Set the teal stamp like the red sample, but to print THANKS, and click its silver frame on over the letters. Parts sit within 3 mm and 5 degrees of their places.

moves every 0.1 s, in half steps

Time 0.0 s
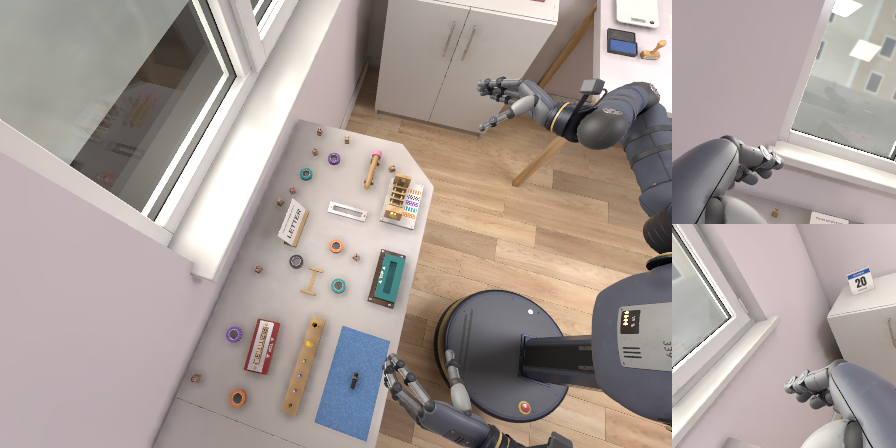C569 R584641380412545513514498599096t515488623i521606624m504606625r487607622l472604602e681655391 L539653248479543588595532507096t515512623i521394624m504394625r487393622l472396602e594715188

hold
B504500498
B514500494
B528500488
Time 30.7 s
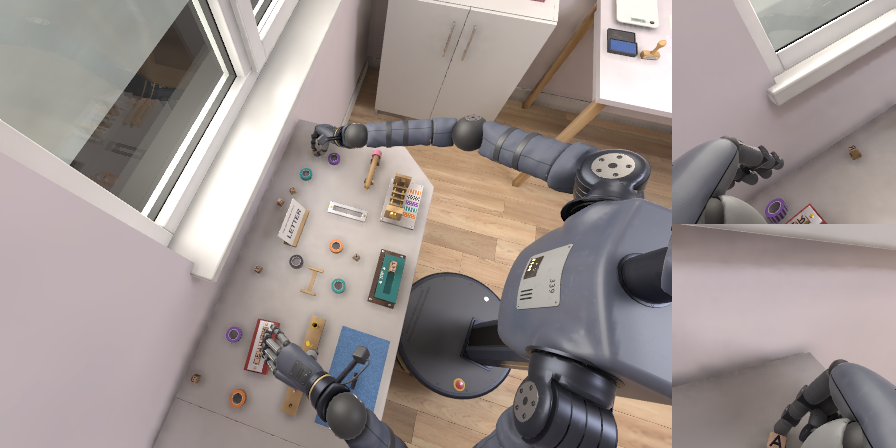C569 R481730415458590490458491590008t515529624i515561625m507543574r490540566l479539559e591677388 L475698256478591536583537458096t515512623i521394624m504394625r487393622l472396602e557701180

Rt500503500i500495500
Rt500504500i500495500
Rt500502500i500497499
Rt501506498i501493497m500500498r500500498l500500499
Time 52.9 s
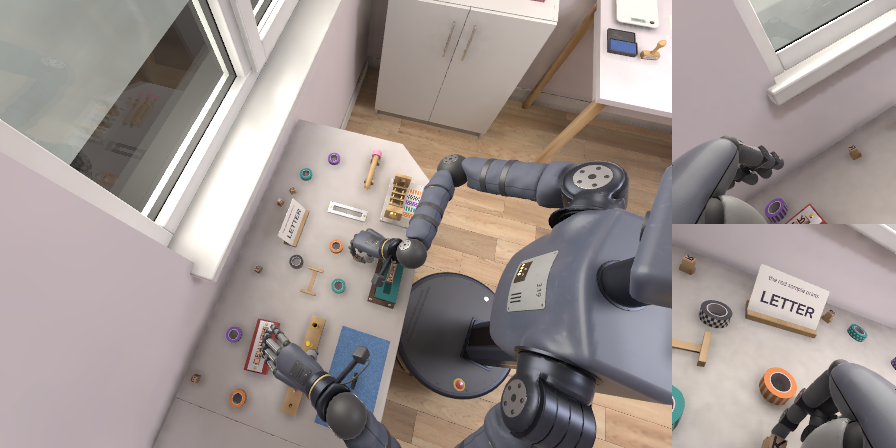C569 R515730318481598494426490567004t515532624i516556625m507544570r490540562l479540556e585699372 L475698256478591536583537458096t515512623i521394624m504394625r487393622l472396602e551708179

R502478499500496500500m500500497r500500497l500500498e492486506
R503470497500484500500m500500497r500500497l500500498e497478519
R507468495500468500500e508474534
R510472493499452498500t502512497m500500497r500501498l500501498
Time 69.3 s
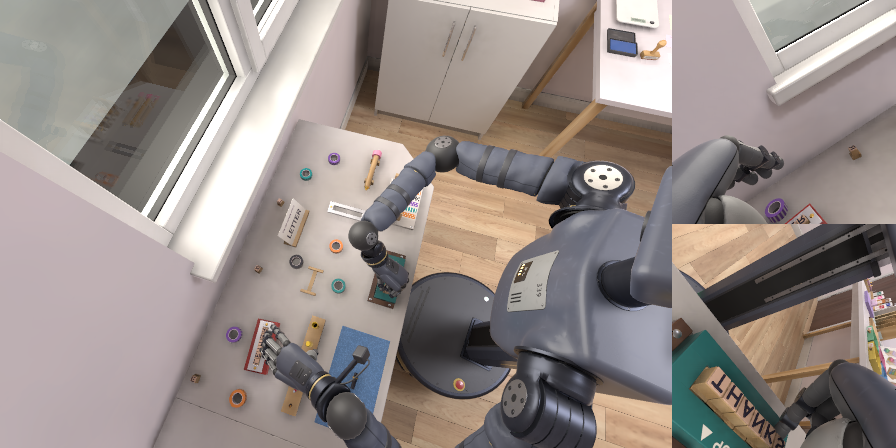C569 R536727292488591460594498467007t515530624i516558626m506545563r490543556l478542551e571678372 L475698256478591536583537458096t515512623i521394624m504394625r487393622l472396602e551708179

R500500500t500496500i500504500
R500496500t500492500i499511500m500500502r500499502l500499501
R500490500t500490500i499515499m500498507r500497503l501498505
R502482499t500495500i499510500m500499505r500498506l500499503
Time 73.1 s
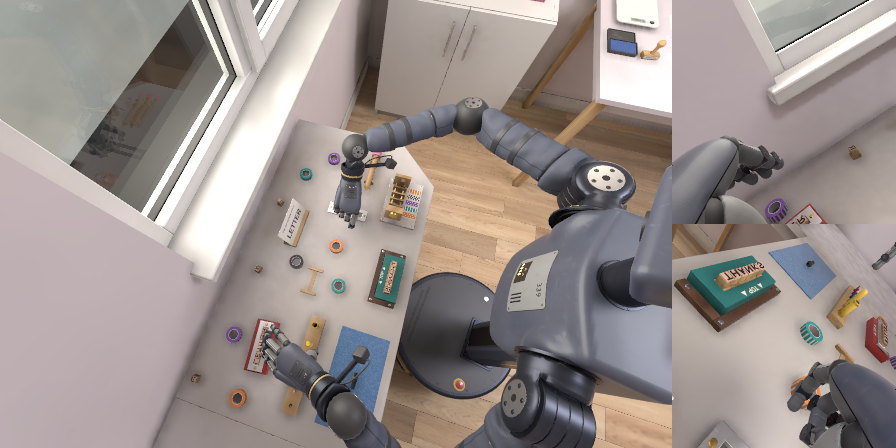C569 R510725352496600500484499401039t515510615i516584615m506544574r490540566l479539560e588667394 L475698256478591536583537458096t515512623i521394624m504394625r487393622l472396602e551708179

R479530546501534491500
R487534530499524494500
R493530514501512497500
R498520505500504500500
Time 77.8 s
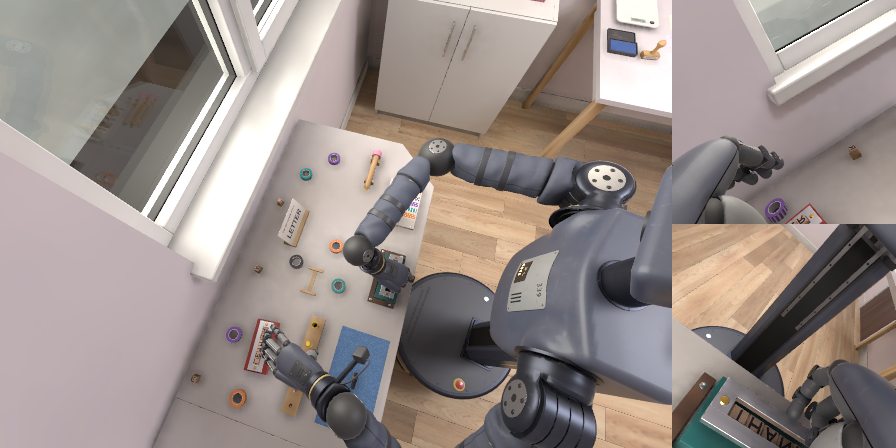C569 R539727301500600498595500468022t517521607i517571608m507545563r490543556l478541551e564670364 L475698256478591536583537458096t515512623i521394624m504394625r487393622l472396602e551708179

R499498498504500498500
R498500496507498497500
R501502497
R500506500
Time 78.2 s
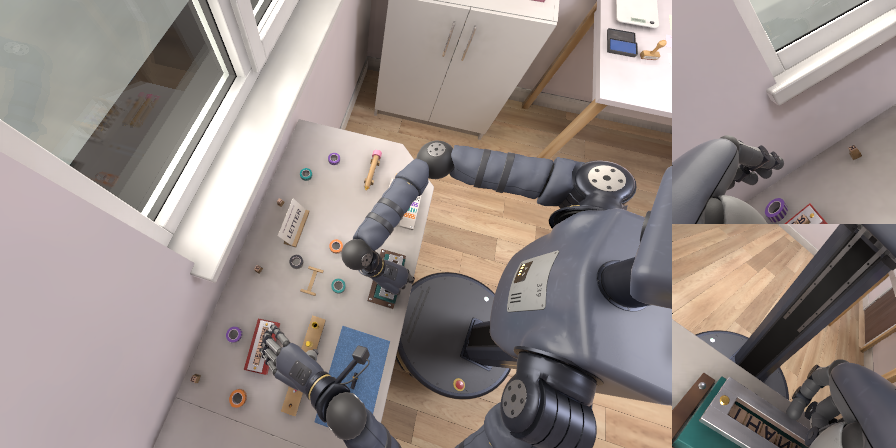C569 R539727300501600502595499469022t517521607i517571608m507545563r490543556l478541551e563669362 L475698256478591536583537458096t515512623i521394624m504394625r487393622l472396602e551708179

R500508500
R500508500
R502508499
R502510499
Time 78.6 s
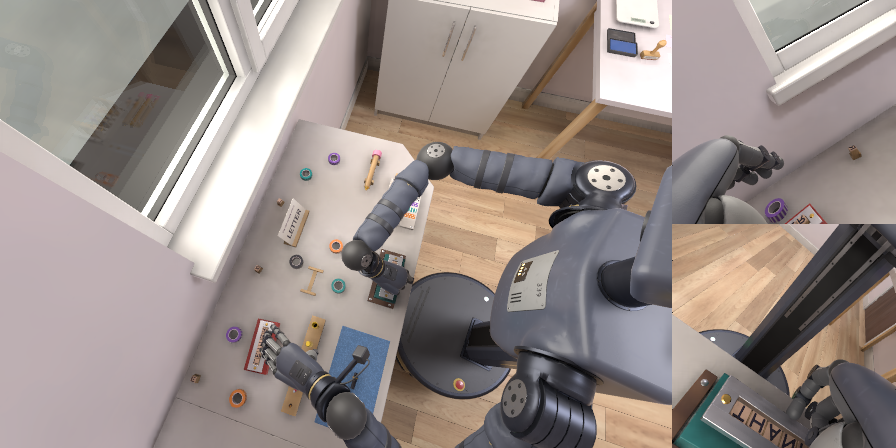C569 R539729300501600502595499469022t517521607i517571608m507545563r490543556l478541551e563670362 L475698256478591536583537458096t515512623i521394624m504394625r487393622l472396602e551708179

R500512500
R500510500
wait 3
Rt500503499i500497499
R500498500t499500500i500499500
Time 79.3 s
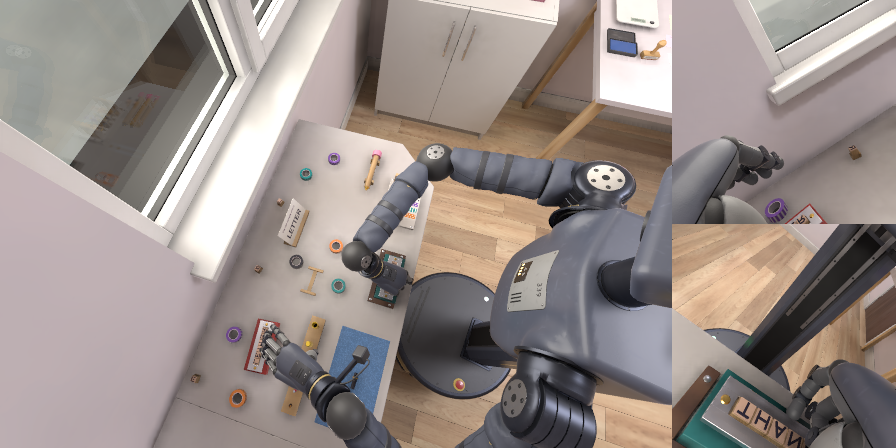C569 R539731300501600501595499469022t517521607i517571608m507545563r490543556l478541551e563671362 L475698256478591536583537458096t515512623i521394624m504394625r487393622l472396602e551708179

R500496500t500498500i500502500
R500492500t500497500i500502500
R501490502t500498500
R501490502i500502500m500499504r500499502l500499501
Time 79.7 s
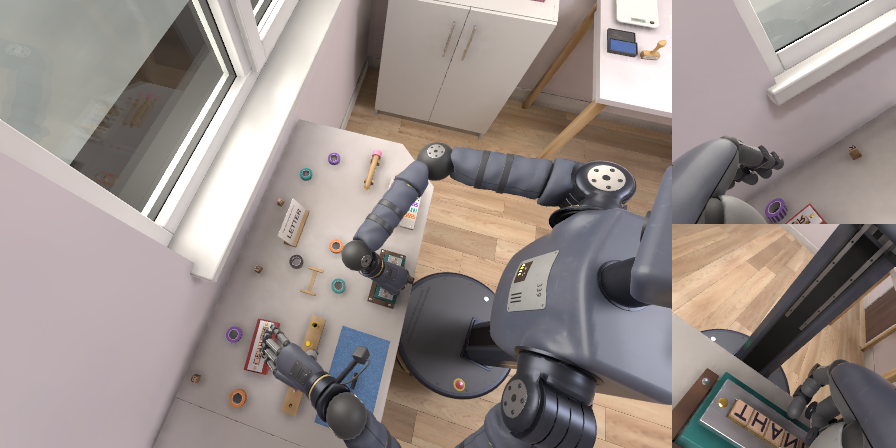C569 R539729300501600501595499469026t517518607i517573608m507545563r490543556l478541551e563671362 L475698256478591536583537458096t515512623i521394624m504394625r487393622l472396602e551708179

Rt500501500m500498507r500498506l501498505
R500498500m500498507r500499504l500499504
Rm500500506r500497504l501499503
Rm500501505r500498504l500500502
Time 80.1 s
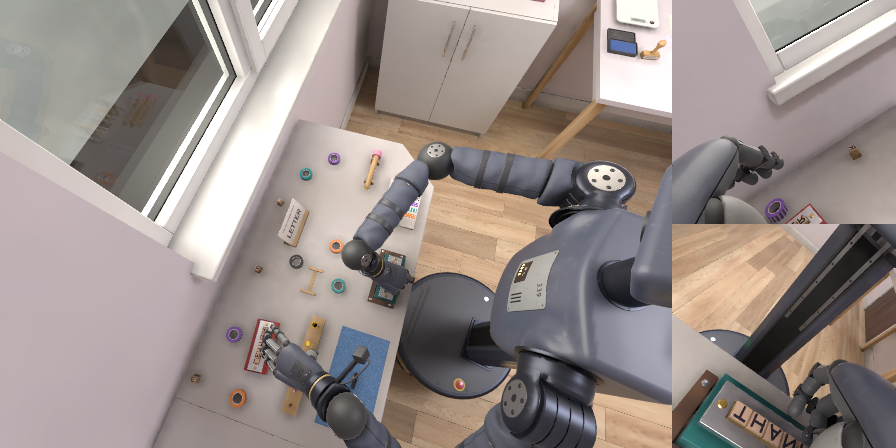C569 R539729300501600501595499469025t517519607i517575608m507543571r490540561l478540555e563671362 L475698256478591536583537458096t515512623i521394624m504394625r487393622l472396602e551708179

Rt500504500i500496500r500499505l501499505
Rt500509500i500492500
Rt500502499i500497499r500501501l501500502
Ri500497500r500500501l500500501
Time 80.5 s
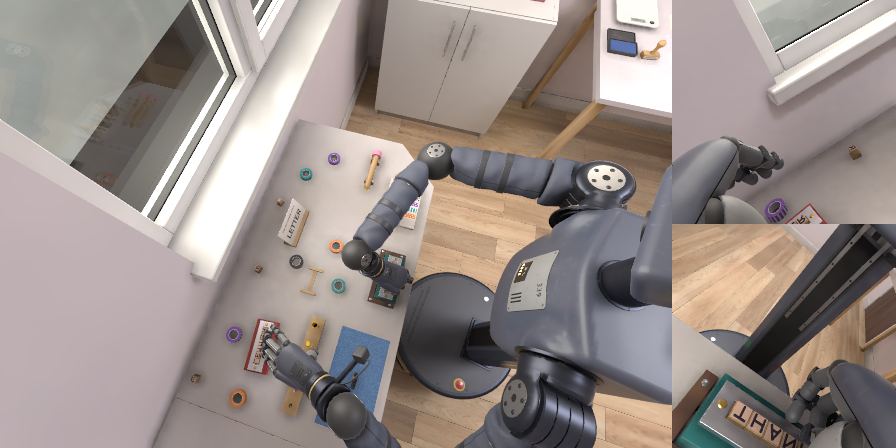C569 R539729300501600501595499469017t517524606i517569607m507544574r490540565l479539559e563671362 L475698256478591536583537458096t515512623i521394624m504394625r487393622l472396602e551708179

Rt500501500i500495500
Ri500495500
Rt501504500
Rt501504500i500499500
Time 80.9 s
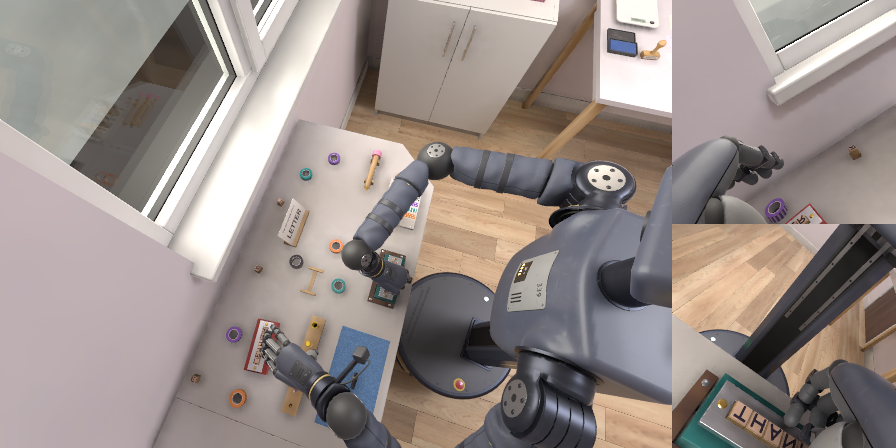C569 R539729300501600501595499469013t517526607i518565608m507544574r490540566l478539560e563671362 L475698256478591536583537458096t515512623i521394624m504394625r487393622l472396602e551708179

hold
Rt500499500i500498500
Rt500501499i501496499m500500498r500501498l501501498
Rt500500499i500499500m500500501r500501500l501500500
Rt500503499i500498499m500500499r500500499l500500499
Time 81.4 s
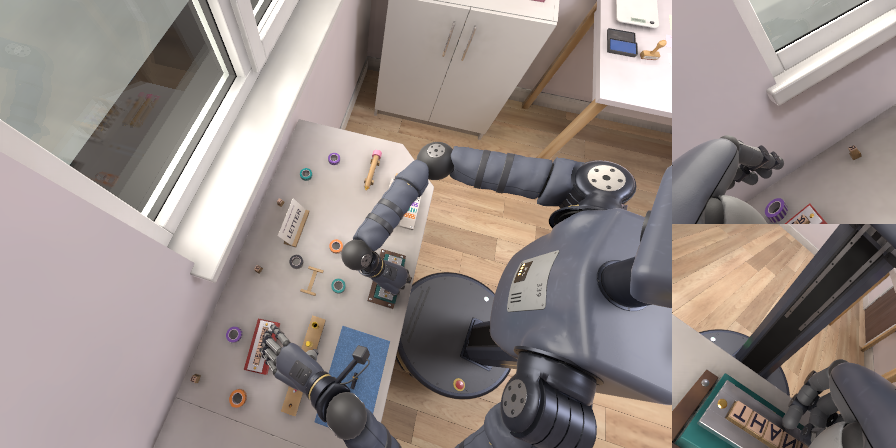C569 R539729300501600501595499469010t517529606i518562607m507544573r490541565l479539559e563671362 L475698256478591536583537458096t515512623i521394624m504394625r487393622l472396602e551708179

Rt500501500i499502500m500500502r500500501l500500501
R500502500
R500506500t500500501i500502501r500500501
R500510500
R500510500
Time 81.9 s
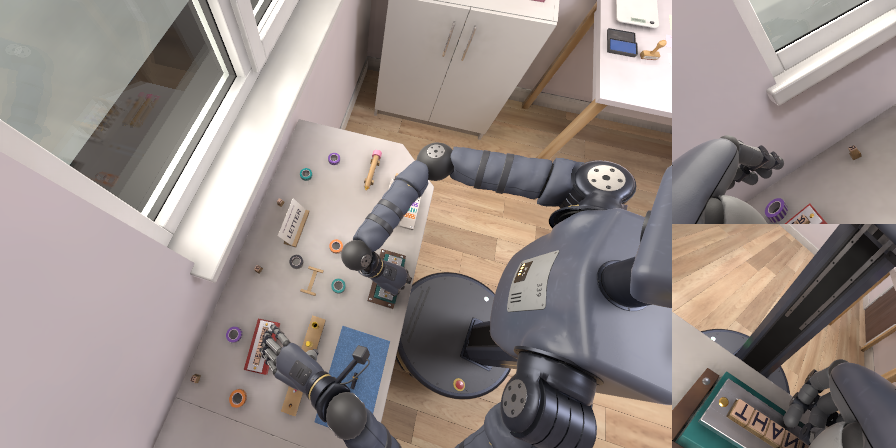C569 R539730300501600501595499469009t517530606i518564607m507544575r490540566l479539560e563671362 L475698256478591536583537458096t515512623i521394624m504394625r487393622l472396602e551708179

R500514500
R500520500e499502498
R501524502
R500528500
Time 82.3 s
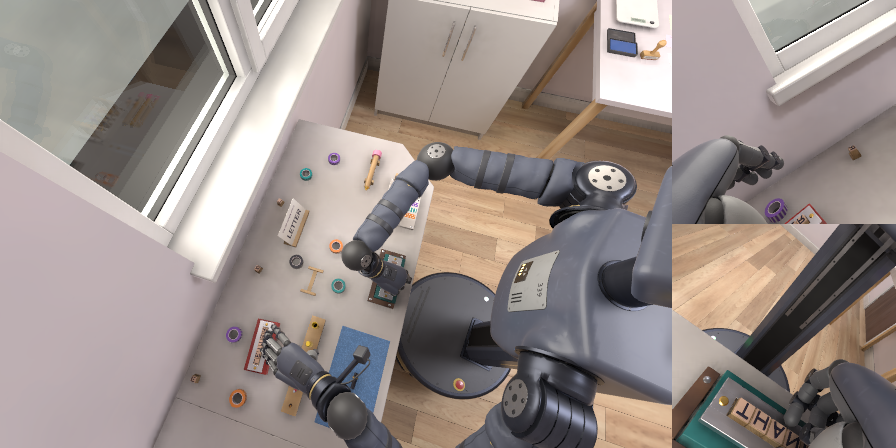C569 R539730300501600501595500469009t518530605i518564606m507544575r490540566l479539560e563670362 L475698256478591536583537458096t515512623i521394624m504394625r487393622l472396602e551708179

R500532500i499501502
R503532501t500502501i500498501m500500498r500500499l500500499
R503532501t500503500m500500497r500500497l500500497
Ri500497501m500500497l501500497
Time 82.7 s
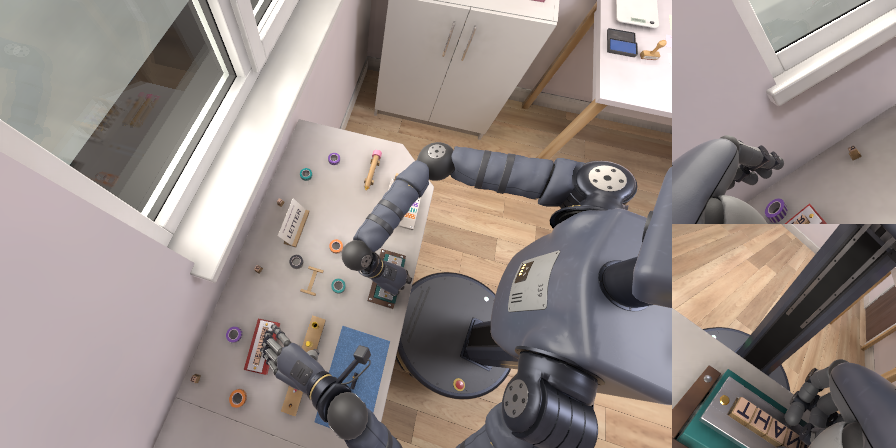C569 R539731300501600501595500469008t518531604i518564605m507544573r490540565l478539559e563671362 L475698256478591536583537458096t515512623i521394624m504394625r487393622l472396602e551708179

Rm500500497r500500497
R501526502m500500497r500500498l501500498
R499512503t500497508i499503508m500500499r500500499l500500499
R499492503t497485515i498512513m500500502r500500502l500500502
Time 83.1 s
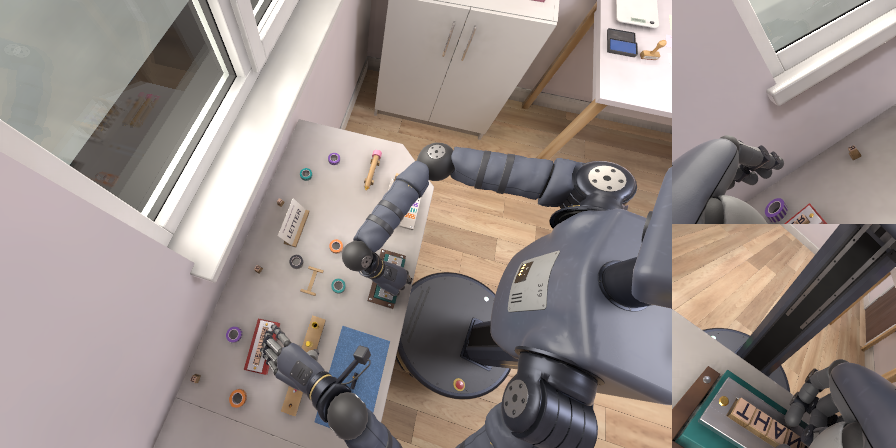C569 R539730300501600501595499469007t518532604i518563605m507544570r490540562l479539556e563671362 L475698256478591536583537458096t515512623i521394624m504394625r487393622l472396602e551708179

R498476501t497479516i497523516m500500504r500501503l500500502
R500466500t498474513i497523512m500500504r500500502
R502458504501500502500t499474506i498517505r500500502l500500502
R507448506498500505500t499489501i500506501e502468519
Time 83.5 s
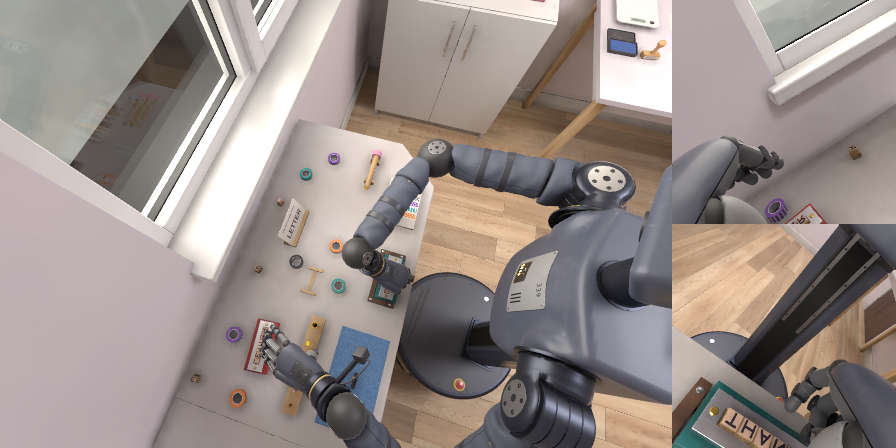C569 R539723300501600502595500469043t515507621i515587622m507544574r490540565l479539558e563668363 L475698256478591536583537458096t515512623i521394624m504394625r487393622l472396602e551708179

R527438517490500513500t499498500i500501500e521464554
R546434530485502522500
R559442542481500528500t500502500
R565456544480500530500
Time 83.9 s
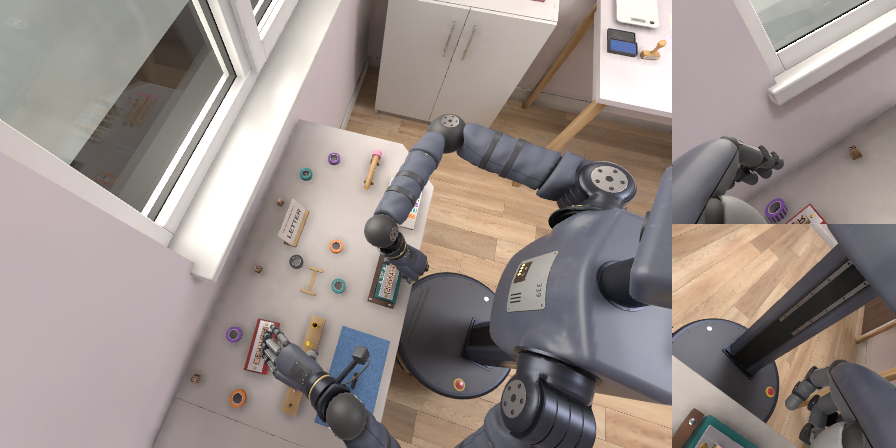C569 R547710306486599492594511469046t514505621i515588622m507544574r490540566l479539560e571661379 L475698256478591536583537458096t515512623i521394624m504394625r487393622l472396602e551708179

R557470536481500528500
R547478528483500522500
R532484519489500516500
R521490513493500509500
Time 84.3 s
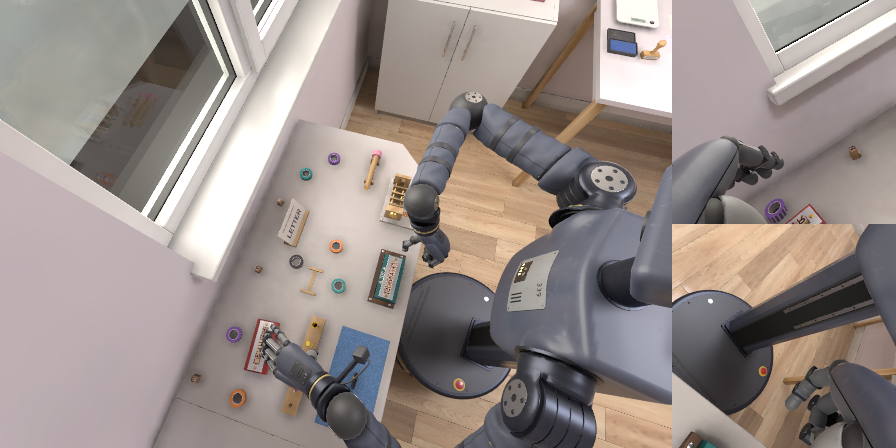C569 R556705312468593481591524466046t514506621i515588622m507544574r490540566l479539560e585661393 L475698256478591536583537458096t515512623i521394624m504394625r487393622l472396602e551708179

R509496507
hold
R499500498500500500500t501500500
hold
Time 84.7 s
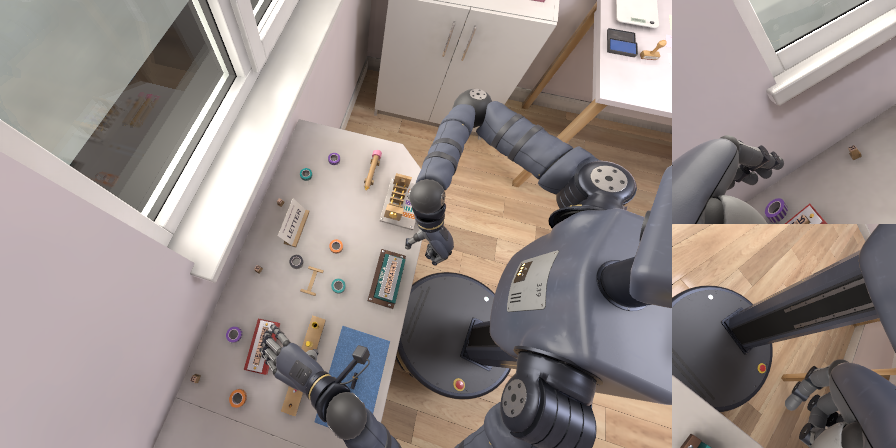C569 R557704312467592480590525466046t515506621i515588622m507544574r490540566l479539560e587661395 L475698256478591536583537458096t515512623i521394624m504394625r487393622l472396602e551708179

hold
hold
hold
hold
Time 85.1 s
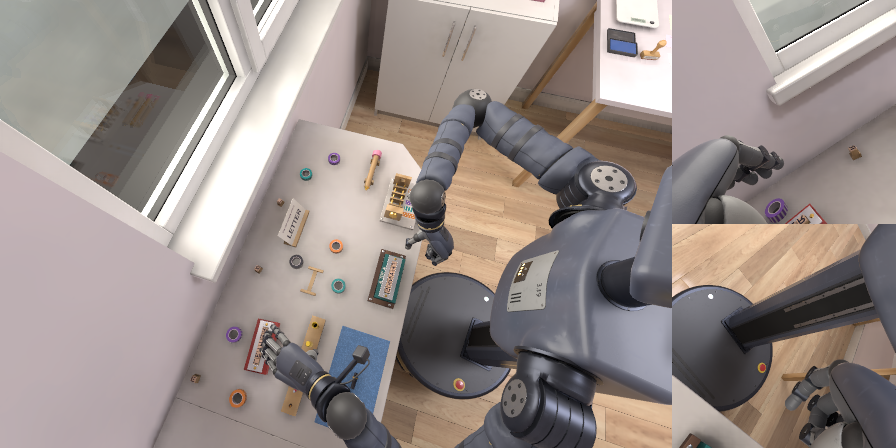C569 R557704312466592480590526466045t515506621i515588622m507544574r490540566l479539560e587661394 L475698256478591536583537458096t515512623i521394624m504394625r487393622l472396602e551708179

hold
hold
hold
hold
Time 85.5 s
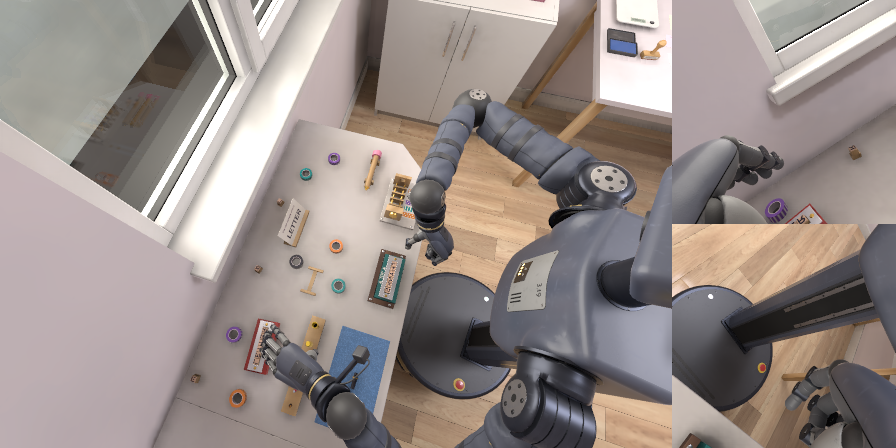C569 R557704312466592480590526466045t515506621i515588622m507544574r490540566l479539560e587661394 L475698256478591536583537458096t515512623i521394624m504394625r487393622l472396602e551708179

done
